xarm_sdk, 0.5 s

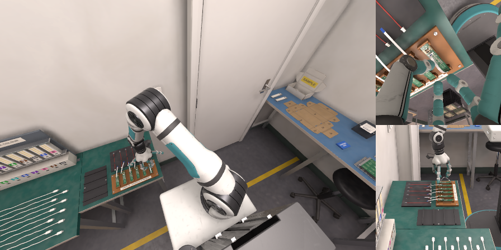R 447 260 873, -19 0 -98, -98 0 19, 31, tips 0 -24 147, 112 -36 129, 14 19 146, -14 19 147, -111 -36 131. Base. Camera 13 158 1731, 58 -26 -77, -40 -92 0
arm.set_servo_cartesian([447.3, 259.6, 872.5, 169.1, 0.1, -90.0])
arm.set_gripper_position(169)
arm.move_thumb(0.0, -23.8, 146.5)
arm.move_index(112.3, -36.3, 129.2)
arm.move_middle(13.7, 19.3, 146.5)
arm.move_ring(-14.2, 19.0, 146.8)
arm.move_little(-111.3, -36.4, 130.6)
base.move(0.0, 0.0, 0.0)

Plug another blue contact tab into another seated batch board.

arm.set_servo_cartesian([505.4, 287.2, 876.4, 187.7, -0.2, -91.1])
arm.set_gripper_position(123)
arm.move_thumb(0.0, -18.2, 145.6)
arm.move_index(111.9, -36.1, 129.6)
arm.move_middle(11.4, 15.5, 145.6)
arm.move_ring(-11.0, 14.9, 146.8)
arm.move_little(-111.8, -35.9, 130.1)
